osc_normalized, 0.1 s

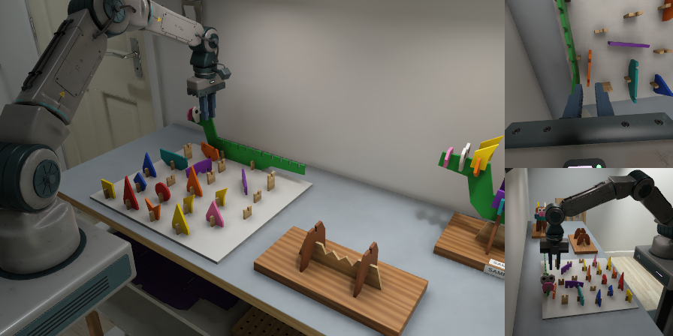R 696 100 162, 0 0 -100, -99 12 0, 18. Base. Camera -261 -702 653, 73 49 -48, 55 -83 -2

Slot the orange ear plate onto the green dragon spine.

[-0.008, -0.009, -0.097, 0.001, 0.000, -0.052, 0.67, 0.000, 0.000, 0.000]
